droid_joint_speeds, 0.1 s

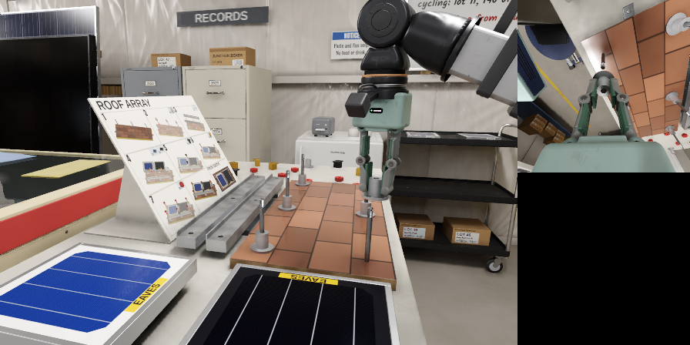R joints -92 113 23 25 0 -113 92, 30 465 1021, 0 0 -100, 0 100 0, 20. Torso joints 557. Base. Camera -513 305 1157, 80 56 -22, 57 -82 0

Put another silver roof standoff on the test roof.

[-0.07, 0.00, -0.001, -0.001, 0.00, 0.00, 0.07, 0.88, 0.000, 0.000, 0.000, 0.00]
